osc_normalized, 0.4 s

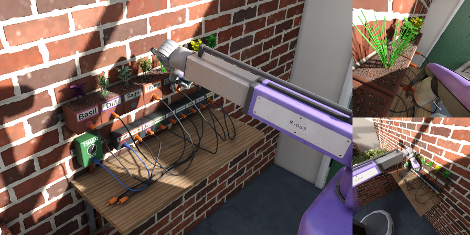R 789 -60 267, 29 5 -96, -12 -99 -9, 0, tips 14 40 122, 16 63 122, 7 33 70, -8 29 64, -17 31 56. Base. Camera -27 817 878, 58 -62 -53, -73 -68 0

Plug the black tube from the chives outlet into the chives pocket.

[0.012, 0.000, -0.012, -0.002, 0.002, -0.017, 1.00, 0.009, 0.046, -0.033, 0.012, -0.053, -0.030, 0.000, 0.000, 0.000, 0.000, 0.000, 0.000, 0.000, 0.000, 0.000, 0.000, 0.000, 0.000]
